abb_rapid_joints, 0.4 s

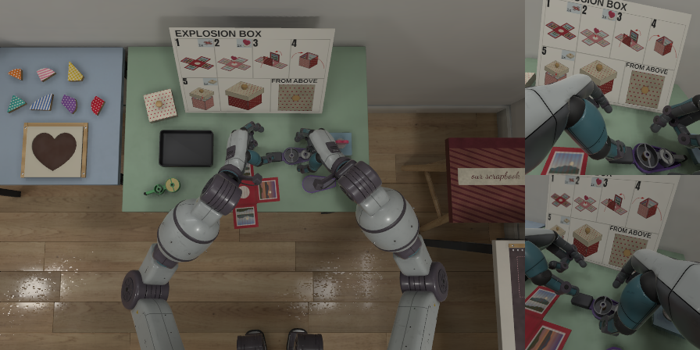R joints 80 28 -29 108 -134 84 -131, 805 -60 56, -3 46 -89, 100 6 0, 43, tips 21 14 153, 21 101 155, 9 55 93. L joints 77 27 -31 111 31 -78 76, 835 45 58, 21 -61 -77, -95 -32 0, 42, tips 21 -15 153, 22 -101 154, 8 -54 93. Torso joints 270. Base. Camera 592 54 1317, 12 0 -99, -2 -100 0
T_ROB_R: MoveAbsJ [80.4,28.3,-29.4,108.5,-133.6,83.6,-131.1], vmax, fine, tool0;
T_ROB_R: g_MoveTo 43.0;
T_ROB_R: Set_thumb [21.1,14.4,153.4];
T_ROB_R: Set_index [21.4,101.0,154.5];
T_ROB_R: Set_middle [8.5,54.5,92.6];
T_ROB_L: MoveAbsJ [77.5,27.1,-31.4,111.3,31.2,-78.4,75.9], vmax, fine, tool0;
T_ROB_L: g_MoveTo 42.3;
T_ROB_L: Set_thumb [21.1,-15.0,153.5];
T_ROB_L: Set_index [21.6,-101.1,154.4];
T_ROB_L: Set_middle [8.3,-54.3,93.3];
Set_torso [270.0];
Set_base [0.0,0.0,0.0];

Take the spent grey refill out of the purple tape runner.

T_ROB_R: MoveAbsJ [78.6,27.7,-31.1,108.3,-135.7,81.1,-130.6], vmax, fine, tool0;
T_ROB_R: g_MoveTo 32.8;
T_ROB_R: Set_thumb [21.1,21.7,153.4];
T_ROB_R: Set_index [21.4,92.3,154.6];
T_ROB_R: Set_middle [8.5,54.6,92.0];
T_ROB_L: g_MoveTo 42.5;
T_ROB_L: Set_thumb [20.9,-15.0,152.6];
T_ROB_L: Set_index [21.6,-101.4,154.4];
T_ROB_L: Set_middle [8.3,-54.3,93.2];
